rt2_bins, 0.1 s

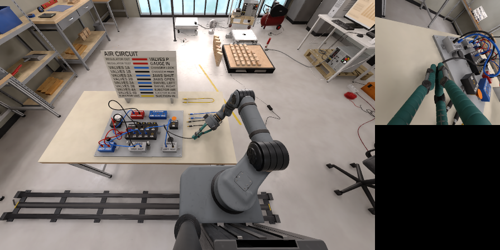R 429 120 29, -43 75 -51, -25 45 86, 7. Base. Head 0 57. Camera 10 169 841, 54 0 -84, 0 -100 0

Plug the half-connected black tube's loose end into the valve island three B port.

0 128 128 127 128 128 128 255 128 128 128 128 128
